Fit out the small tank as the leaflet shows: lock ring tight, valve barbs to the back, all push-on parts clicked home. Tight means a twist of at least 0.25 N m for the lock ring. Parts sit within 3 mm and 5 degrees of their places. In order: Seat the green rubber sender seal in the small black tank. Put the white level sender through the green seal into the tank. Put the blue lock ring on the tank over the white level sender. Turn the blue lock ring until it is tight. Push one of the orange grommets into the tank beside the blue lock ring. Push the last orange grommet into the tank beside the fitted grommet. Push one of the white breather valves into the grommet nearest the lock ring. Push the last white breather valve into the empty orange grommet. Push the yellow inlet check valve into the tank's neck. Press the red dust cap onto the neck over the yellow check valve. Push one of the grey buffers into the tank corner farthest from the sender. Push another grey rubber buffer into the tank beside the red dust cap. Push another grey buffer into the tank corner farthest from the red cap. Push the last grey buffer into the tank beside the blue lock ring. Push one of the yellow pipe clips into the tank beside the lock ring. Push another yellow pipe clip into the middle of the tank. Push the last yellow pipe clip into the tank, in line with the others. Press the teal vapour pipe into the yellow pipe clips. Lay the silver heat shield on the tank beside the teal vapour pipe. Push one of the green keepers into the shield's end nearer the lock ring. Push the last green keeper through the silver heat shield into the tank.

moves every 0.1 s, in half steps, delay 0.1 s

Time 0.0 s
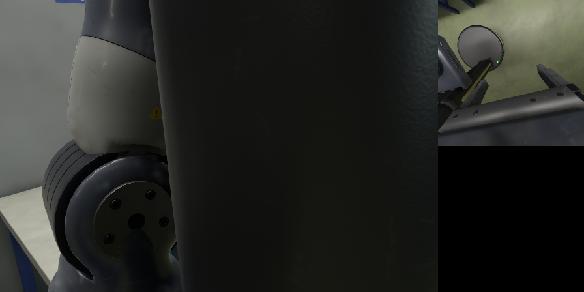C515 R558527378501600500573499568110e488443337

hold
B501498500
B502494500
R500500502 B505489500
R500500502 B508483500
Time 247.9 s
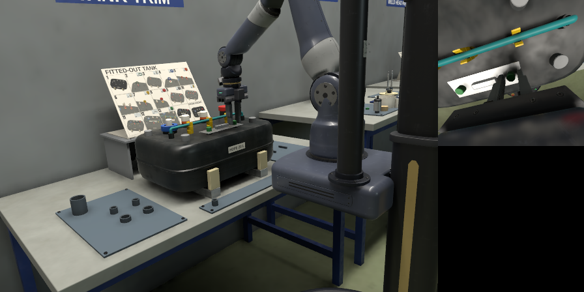C515 R510563556500600501575499566029e551448508

R502490500
R502480500
R502470500500500500540
R502450500500500500540
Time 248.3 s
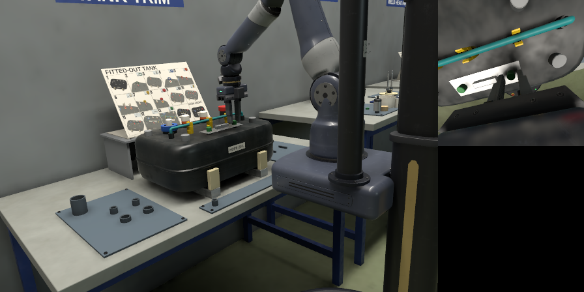C515 R510561556500600501575499566029e552448507

R500430500500500500540
R500416500
R502410500
R504416496
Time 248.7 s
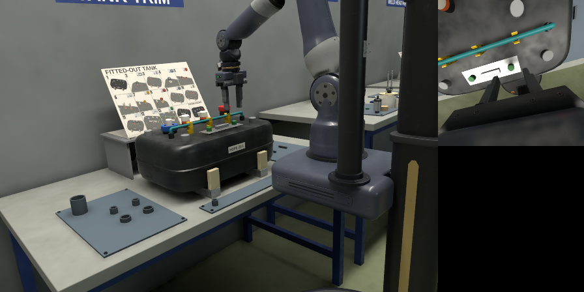C515 R510550556500600501575499566052e557445501

R506428492
R512456488
R516480486
R512494490
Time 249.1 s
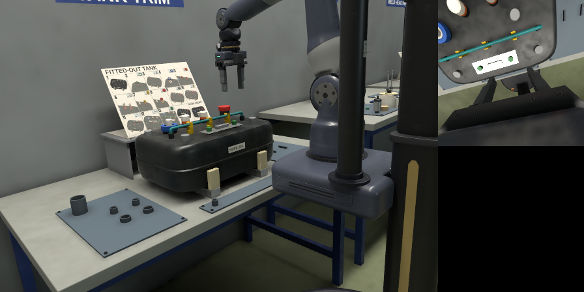C515 R511532555500600501575499566070e563443495

hold
hold
hold
hold
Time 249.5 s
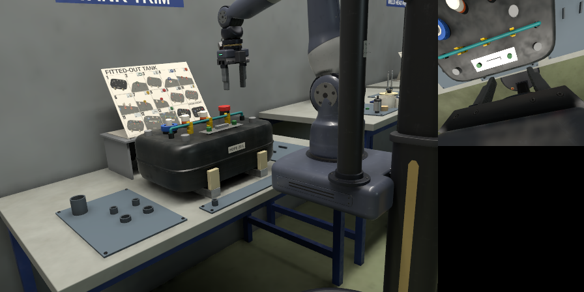C515 R512531554500600501575499566070e564442494

hold
hold
hold
hold
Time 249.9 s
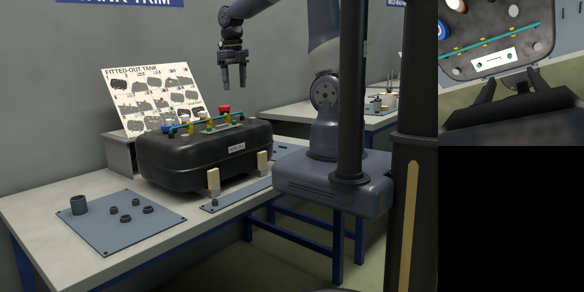C515 R512531554500600501575499566070e564442494

hold
hold
hold
hold
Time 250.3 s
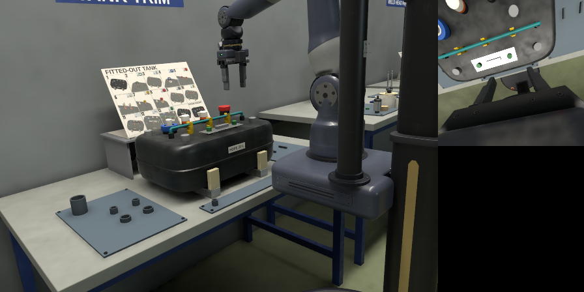C515 R512531554500600501575499566070e564442494

done
